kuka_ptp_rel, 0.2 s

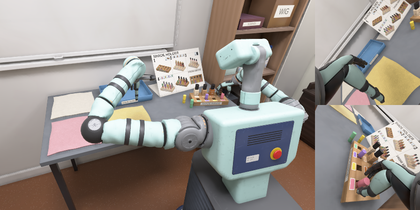R joints 54 60 -18 97 107 -89 10, 592 -255 66, -1 3 -100, 66 75 1, 38, tips 13 14 105, 18 64 106, 3 65 105. L joints 7 95 41 125 119 -100 71, 450 364 231, 0 0 -100, -100 0 0, 81, tips 13 10 103, 18 -89 104, 3 -89 105. Torso joints 119. Base. Camera -341 476 707, 79 -23 -56, -25 -97 4

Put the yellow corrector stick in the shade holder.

R: PTP_REL {A1 1.87, A2 1.26, A3 -0.22, A4 0.15, A5 2.01, A6 -1.30, A7 1.46}
R: GRIP(38.4)
